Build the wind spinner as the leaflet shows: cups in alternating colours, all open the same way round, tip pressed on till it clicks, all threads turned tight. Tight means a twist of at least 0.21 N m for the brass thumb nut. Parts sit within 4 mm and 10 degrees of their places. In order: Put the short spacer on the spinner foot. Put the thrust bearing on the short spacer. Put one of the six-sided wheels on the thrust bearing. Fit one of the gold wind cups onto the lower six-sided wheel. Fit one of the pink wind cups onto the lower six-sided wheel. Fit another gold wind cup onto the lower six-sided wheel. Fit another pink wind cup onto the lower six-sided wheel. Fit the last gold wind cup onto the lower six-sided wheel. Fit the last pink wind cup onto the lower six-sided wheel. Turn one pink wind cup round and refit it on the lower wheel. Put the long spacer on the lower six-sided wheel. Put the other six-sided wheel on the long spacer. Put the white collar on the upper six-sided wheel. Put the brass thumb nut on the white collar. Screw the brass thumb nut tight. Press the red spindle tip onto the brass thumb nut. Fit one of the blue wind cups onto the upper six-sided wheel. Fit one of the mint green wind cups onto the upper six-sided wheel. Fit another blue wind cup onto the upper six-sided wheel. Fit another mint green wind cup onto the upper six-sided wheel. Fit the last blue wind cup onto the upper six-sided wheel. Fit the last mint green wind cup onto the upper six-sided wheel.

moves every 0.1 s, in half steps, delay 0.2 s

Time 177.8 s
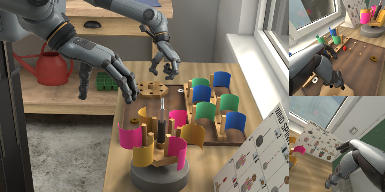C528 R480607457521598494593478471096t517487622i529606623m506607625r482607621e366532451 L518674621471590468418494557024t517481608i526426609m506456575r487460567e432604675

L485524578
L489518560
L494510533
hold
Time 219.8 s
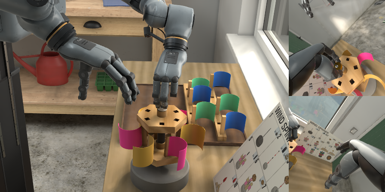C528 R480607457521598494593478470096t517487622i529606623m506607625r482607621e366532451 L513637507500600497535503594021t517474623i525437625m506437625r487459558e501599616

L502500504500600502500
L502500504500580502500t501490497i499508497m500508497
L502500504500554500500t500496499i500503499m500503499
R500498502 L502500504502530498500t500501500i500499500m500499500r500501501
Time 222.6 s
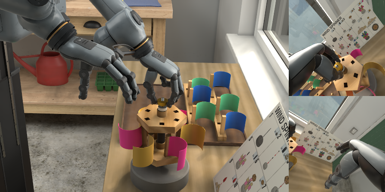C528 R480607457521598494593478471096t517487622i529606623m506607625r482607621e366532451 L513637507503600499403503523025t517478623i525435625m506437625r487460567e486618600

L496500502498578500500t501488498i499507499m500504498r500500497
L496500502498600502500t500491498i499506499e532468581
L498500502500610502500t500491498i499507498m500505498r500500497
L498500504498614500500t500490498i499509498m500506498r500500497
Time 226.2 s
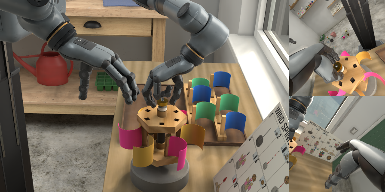C528 R480607456521598494593478471096t517487622i529606623m506607625r482607621e366532451 L513638507497600498597503523038t516480623i526426624m506426624r487460567e504588590

L498500504498390500500
L498498500498392500500
L498498498500396500500
L496500497500400500500
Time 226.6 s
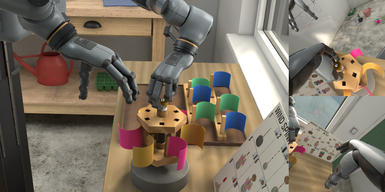C528 R480607457521598494593478471096t517487622i529606623m506607625r482607621e366532451 L513638508499600498555502583037t516480623i526427624m506426624r487460567e504595612

L498502496500396498500
L500500498500390498500
L500500498500386498500
L500500498500384496500
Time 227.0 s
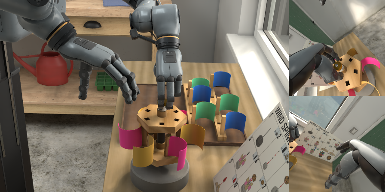C528 R480607457521598494593478471096t517487622i529606623m506607625r482607621e366532451 L513638508501600498479502598037t516480623i526427624m506426624r487460567e499602621

L500500496502392496500t500496500i500503500m500505500
L500498496502408498500
L500500498502438498500i500503500m500505500
L500500502502472498500t500497500i500503500m500505500
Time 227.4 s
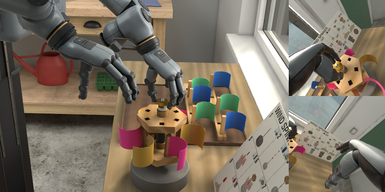C528 R480607457521598494593478471096t517487622i529606623m506607625r482607621e366532451 L513637507502600499413503549035t516479623i526427624m506428624r487460567e491614609

Lt500500501i500503500m500505500
Lt500502500i500503500m500505500
Li500503500m500505500
Li500503501m500505500
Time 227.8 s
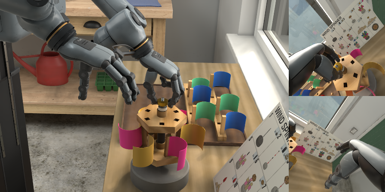C528 R480607457521598494593478471096t517487622i529606623m506607625r482607621e366532451 L513637507503600500403503523027t516476623i525432624m506435624r487460567e488616601

L500500498500516500500i500503500m500499500
L498500500500546500500i500504500
L498502502500576500500i500505500e527478569
L498500502498598502500t501498500i500500499m500502499
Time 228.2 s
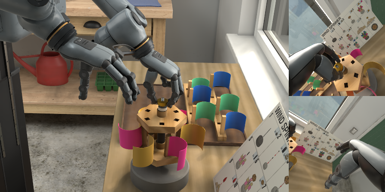C528 R480607457521598494593478471096t517487622i529606623m506607625r482607621e366532451 L514637507504600500404504527026t516479623i525435625m506437625r487460567e489616602

L498500502498610502500t501493500i500503499m500505499r500500499
L496500502498614502500t501487498i500506498m500507498r500500497
L496498502498612502500t501485497i499509498m500507498
L496500502498606502500t501488497i499510497m500507497r500500497
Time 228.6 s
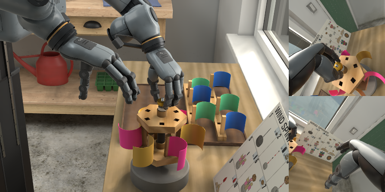C528 R480607457521598494593478471096t517487622i529606623m506607625r482607621e366532451 L513638507503600498444503583024t517476623i525434625m506438624r487460566e495609617

L498500504498602502500t502487497i499512497m500509497r500500497
L498498504498602502500r500500497
L498498504498604502500r500500497
L499500506500608502500r500500497
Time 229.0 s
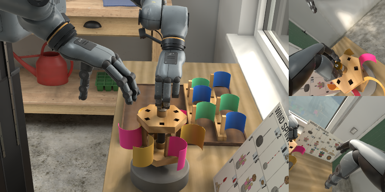C528 R480607457521598494593478470096t517487622i529606623m506607625r482607621e366532451 L513638507501600497522503598020t516473623i525434625m506438624r487460562e503596619

R500498504 L499500506500608502500
L501498506500596502500r500499498
L501498508500576500500t502491498i499508498m500506498
L501498508502550500500t500497499i500502499m500502499r500500501
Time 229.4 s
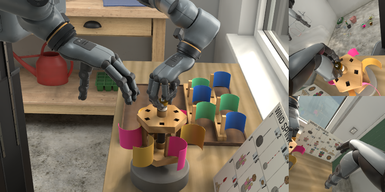C528 R480607456521598494593478470096t517487622i529606623m506607625r482607621e366532451 L513638507498600497586503551020t516473623i525435625m506439625r487460559e506590601

L501498508502526500500t500501500i500499500m500499500
L503498508502510500500t500501500i500498500m500499500
L503500506502496500500t501501500i500498500m500498500
R500500502 L500500504502466500500t501502500i500498500m500498499
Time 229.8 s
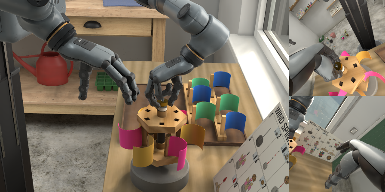C528 R480607456521598494593478471096t517487622i529606623m506607625r482607621e366532451 L513638507496600498599504513023t516475623i525434625m506438625r487459559e504586588

R498500500 L500500502502434500500t500506500i501494500m500493499r500500501
L500500502500406498500t500506500i501494500m500489499r500501504e511526603
L498500502500390500500t500504500m500492499r500501506
L496498502500392502500t501500500m500497500r500500505
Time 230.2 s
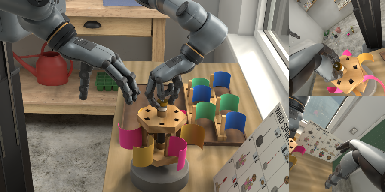C528 R480607457521598494593478471096t517487622i529606623m506607625r482607621e366532451 L513638508497600499595503530027t516476623i525432625m506434625r487459559e505589595

L496500500500396500500m500501500
L496500498500398500500r500500502
L496498497498400500500r500500501e475538543
L498498498498396498500
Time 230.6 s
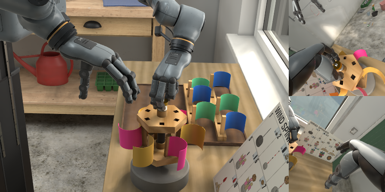C528 R480607457521598494593478471096t517487622i529606623m506607625r482607621e366532451 L513638508499600498546502589039t517480623i526426625m506425624r487460565e504593617

L498500498500388498500
L500498496500384498500
L500498496500384498500
L500498496500392496500t500496500i499507499m500504500
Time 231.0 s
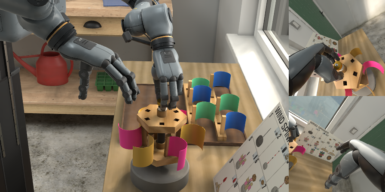C528 R480607457521598494593478471096t517487622i529606623m506607625r482607621e366532451 L513638508501600499459502591037t517480623i526426625m506426624r487460566e498603621

L502498496500408496500
L500500498500436498500t500496500m500504500
L500500500500470498500t500501500i500504500m500504500
Lt500502500i500503500m500504500
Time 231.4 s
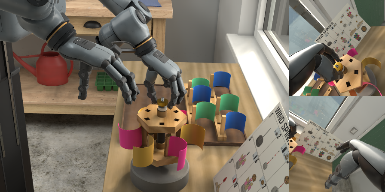C528 R480607457521598494593478471096t517487622i529606623m506607625r482607621e366532451 L513638507503600499406503535031t517478623i525431624m506429624r487460566e491613605

Li500504500m500504500
Li500504500m500504500
Li500499500m500504500
L498500500m500505500
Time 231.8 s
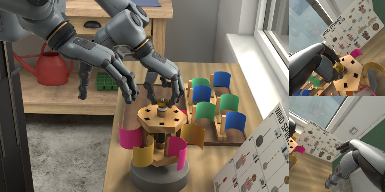C528 R480607457521598494593478471096t517487622i529606623m506607625r482607621e366532451 L514638507504600500403504522027t517478623i525435624m506434624r487460566e490614601

Lm500505500
Lt500496500i500502500m500501500
L498500502t501490499i500505499m500503498r500500498
Lt501486497i499507498m500505497r500500497
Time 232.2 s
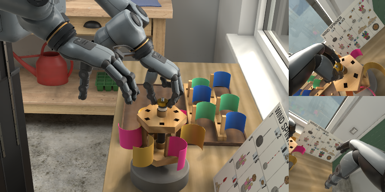C528 R480607457521598494593478471096t517487622i529606623m506607625r482607621e366532451 L514638507504600500403504522026t517479623i525435624m506437625r487460566e490614602

L498500500t500490498i500506499r500500497
Lt500490498i499507499m500506498r500500497
Lr500500497
L498500500500506500500r500500497
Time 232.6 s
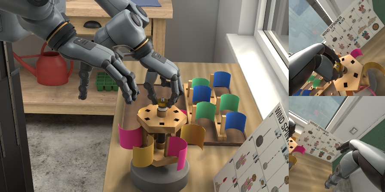C528 R480607457521598494593478471096t517487622i529606623m506607625r482607621e366532451 L513638507504600500403504522022t517475623i525436624m506438624r487460564e490614602

L498500500500532500500r500500497e516488530
L498500500500562502500
L498500502500588502500t501488497i499508497m500507497r500499498
L496500502500604502500t501487497m500508497r500499498
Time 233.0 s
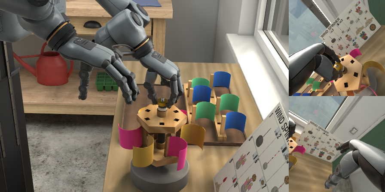C528 R480607457521598494593478471096t517487622i529606623m506607625r482607621e366532451 L513638507504600499405504532022t517475623i525436625m506438625r487460560e491613605

L496500502498612500500t501485497i499509497e535444568
L497500504498612502500t501486497r500499499
L497500504498606502500
L498500504498602502500i499510497m500510496r500499499
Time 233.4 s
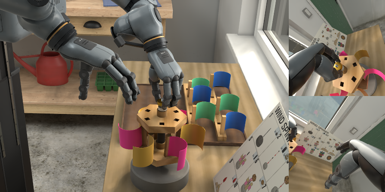C528 R480607457521598494593478471096t517487622i529606623m506607625r482607621e366532451 L513638507503600498453503588021t517475623i525436625m506438625r487459557e498604620

L499500506498598502500
R500500502 L499500506500598502500e514478450
L499500506500600502500
L501500506500608502500
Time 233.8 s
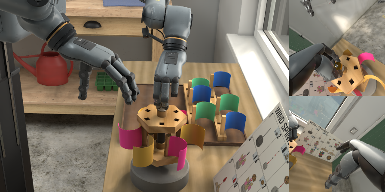C528 R480607456521598494593478470096t517487622i529606623m506607625r482607621e366532451 L513638507500600497530503595021t516474623i525436625m506437625r486458556e505591619

R500498504 L501500506500604502500
L501500506500590500500
L501500506502568500500t501493499i500506499m500505498
L501500506502542500500t500499500i500501500m500501500
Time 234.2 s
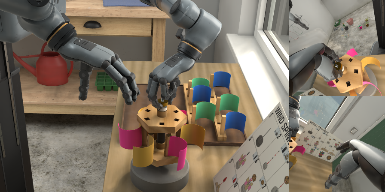C528 R480607457521598494593478470096t517487622i529606623m506607625r482607621e366532451 L513638507497600497588504547021t516474623i525436625m506437625r486458556e506588599

L501500506502520500500t500501500i500499500m500499500
Lt500501500i500498500m500498500
R498498500 L500500504502486500500t501501500i500498500m500498500
L500500502500456500500t501502500i500497500m500498500e512508549
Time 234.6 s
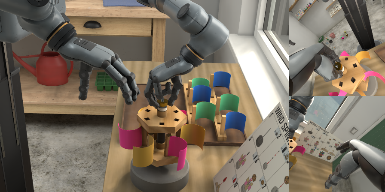C528 R480607457521598494593478471096t517487622i529606623m506607625r482607621e367532451 L512638507497600498599504513024t516476624i525435625m506436625r486458556e504585588

R500500500 L500500500500426500500t500506500i501493500m500491499r500501503
L500500502500400500500t500504500m500491499r500501505
L500500502500390500500t500502500m500494499r500501505
L498498500500394500500m500499500r500501506
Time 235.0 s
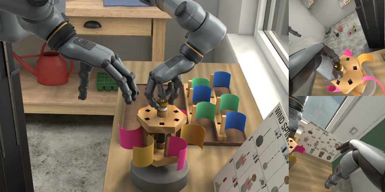C528 R480607456521598494593478471096t517487622i529606623m506607625r482607621e366532451 L513638508498600498591503542031t516478624i526431625m506431625r487458557e506587598

L494498499498396500500m500501500r500501505e481534577
L494498497498398500500r500501504e471550558
L498498496498398500500m500501500r500500502
L498498496498394498500
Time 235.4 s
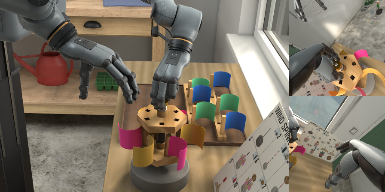C528 R480607457521598494593478471096t517487622i529606623m506607625r482607621e366532451 L513638508500600498532502595038t516480624i526427625m506425625r487460564e504593618

L498498496500388498500
L500498496500384498500
L500498496500384496500t501498500i500503500m500502500
L500496496500398496500t501495500i499506500m500505500
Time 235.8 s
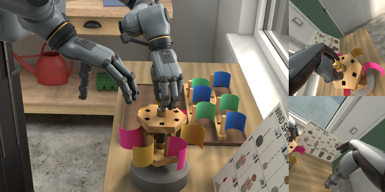C528 R480607457521598494593478471096t517487622i529606623m506607625r482607621e366532451 L513638508501600499453502588037t516480624i526427625m506426625r487460566e498604620

R500500500 L500496496500416498500t500495500i499506500m500505500
L500498498500448498500t500495500i499506500m500505500
L500498500500478498500t500496500i499506500m500505500
Lt500501500i499506500m500505500
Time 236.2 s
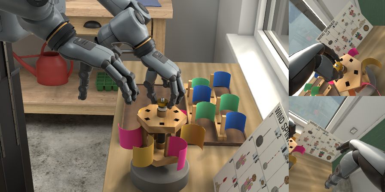C528 R480607456521598494593478470096t517487622i529606623m506607625r482607621e366532451 L513638508503600500405503531029t517476624i525432625m506430625r487460566e491614604

L500500500i500501499m500505500
Lm500505500
L500500500500502500500m500505500
L498500500500526500500t500495499i500503499m500501499
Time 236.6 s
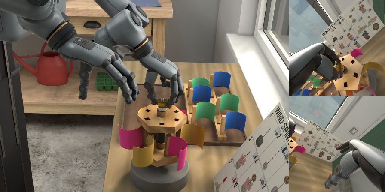C528 R480607457521598494593478471096t517487622i529606623m506607625r482607621e366532451 L513638508503600500403503522025t517476624i525435626m506436625r487460566e490614601

L498500500500556500500t501489498i499506499m500503498r500500498e521484554
L498500502500584500500t501487497i499507498m500504497r500500497
L498500502498604502500i499508499m500505498r500500497
L496500502498612502500t501487497i499509498m500506498r500500497
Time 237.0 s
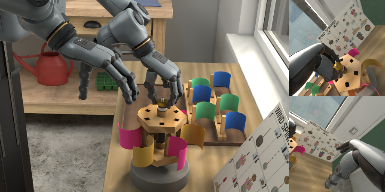C528 R480607457521598494593478471096t517487622i529606623m506607625r482607621e366532451 L513638507504600500409503542022t517475623i525436624m506438624r487460566e492613607

L496500502498612502500t501486497i499510497r500500497
L496500502498608502500i499511497m500507497r500500497
L497500504498600502500m500508497r500500497
L498500504498598502500i499511497
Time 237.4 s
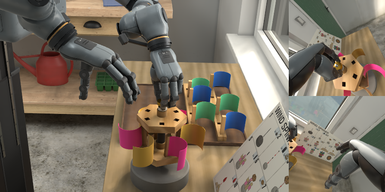C528 R480607457521598494593478471096t517487622i529606623m506607625r482607621e366532451 L513638507502600498469503595020t516473623i525435625m506438625r487460562e499603621

L498500504500598502500r500499498
L498500504500600502500
L499500506500606502500
L499500506500606502500r500499498
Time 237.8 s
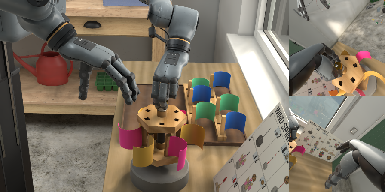C528 R480607457521598494593478470096t517487622i529606623m506607625r482607621e366532451 L513638507500600497535503594020t516473623i525435625m506438625r487460559e505591616

R500500504 L501500506500594502500
L501500506502574500500t502491498i499507498m500505498r500500499
L501500506502546500500t500498500i500502500m500501500r500501501
L501500506502522500500t500501500i500499500m500499500
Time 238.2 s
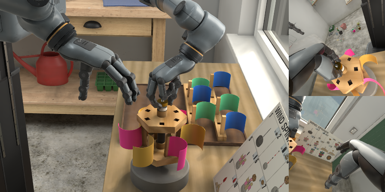C528 R480607456521598494593478470096t517487622i529606623m506607625r482607621e366532451 L513638507497600497594504534020t516473623i525435625m506438625r487458557e505587595

L501500506502508500500t500501500i500498500m500498500
R500498502 Lt501501500i500498500m500498500
Lt501502500i500497500m500498500
Lt501506500i501493500m500492499r500500503
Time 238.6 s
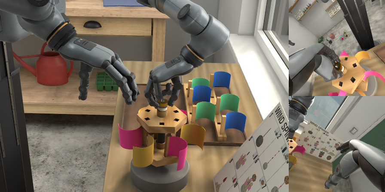C528 R480607457521598494593478471096t517487622i529606623m506607625r482607621e367532451 L513638508496600499599504512024t515475624i525434625m506436625r487459557e504585587

Lm500490499r500501505
Lt500503500i500496499r500501506
Lm500498500r500500505
Lt500499500m500501500r500500504
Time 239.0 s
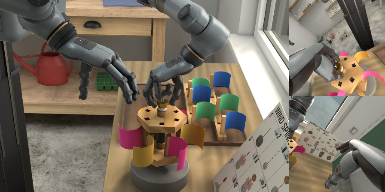C528 R480607457521598494593478471096t517487622i529606623m506607625r482607621e367532451 L513638508496600499599504512036t516480624i526428625m506428625r487459560e504585588

Lm500502500
L498500498500492500500
L498500498500462500500
L500500500500430498500e514518581
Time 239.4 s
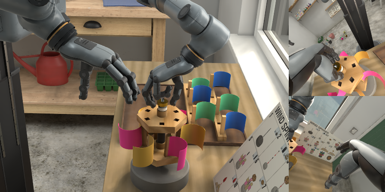C528 R480607457521598494593478471096t517487622i529606623m506607625r482607621e367532451 L513638508496600499599504513038t516480624i526426624m506426625r487460566e504585588

L500500504500406498500
L500498504500392500500
L498498502498392500500
L496500500498396500500
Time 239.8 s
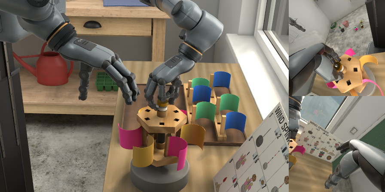C528 R480607457521598494593478471096t517487622i529606623m506607625r482607621e366532451 L513638507498600499588502548037t516480624i526426624m506426625r487460566e506589602

L496500497498400500500
L498498496498404500500
L498498496498402500500
R500500500 L498500496500396498500
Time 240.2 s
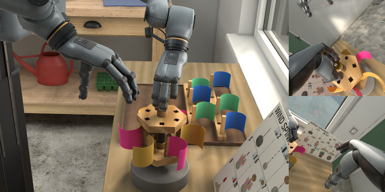C528 R480607457521598494593478471096t517487622i529606623m506607625r482607621e366532451 L513638508500600498526502597037t516480624i526426624m506426625r487460566e504592621

L500500496500390498500
L502498496500386498500
L500498496502392496500t500495500i500504500m500505500
L500498498502408496500
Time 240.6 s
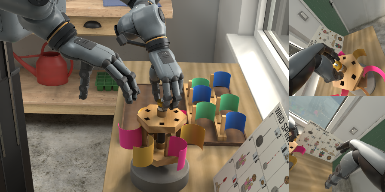C528 R480607457521598494593478471096t517487622i529606623m506607625r482607621e366532451 L513638508501600498442502581037t516480624i526426624m506426625r487460566e498604619

L500498500502434498500t500495500i500504500m500505500
L500500500502468498500t501500500i500504500m500505500
Li500504500m500505500
Li500504500m500505500
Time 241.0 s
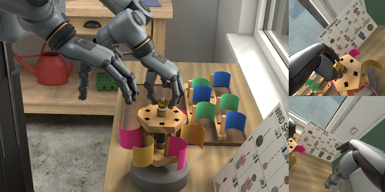C528 R480607456521598494593478471096t517487622i529606623m506607625r482607621e366532451 L513638507503600500404503526029t516476624i526430624m506431625r487460566e492612603

L500500500500500500500i500504500m500505500
Li500499500m500505500
L498500500500514500500t500494499i500501500m500502499
L498500500500544500500t501488498i500504499m500504498r500500497
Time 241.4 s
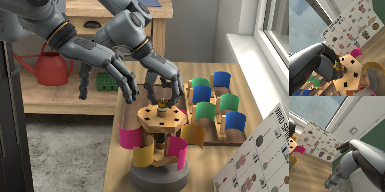C528 R480607457521598494593478471096t517487622i529606623m506607625r482607621e366532451 L513638507504600500403504523025t517477624i525434625m506437625r487460566e492612602

L498500502500572502500t500490498i500504499m500503498e524474568
L498500502498596502500t500493498i500502499r500500497
L498500502498610500500t500492498i500504499m500505498r500500497
L498500502498612500500t500491498m500506497r500500497
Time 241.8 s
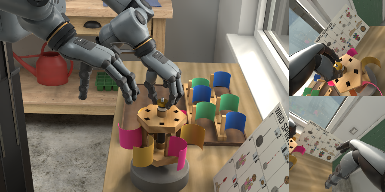C528 R480607457521598494593478471096t517487622i529606623m506607625r482607621e366532451 L513638507503600500414503551022t518474623i525435625m506437625r487460564e495609610

L498500502498608502500t500490498i500506499m500507497r500500497
L498500502498602502500t500489497i499507498m500508496r500500497
L498500504498596502500t500488497i499508498m500509497
L498500504500594502500r500499498
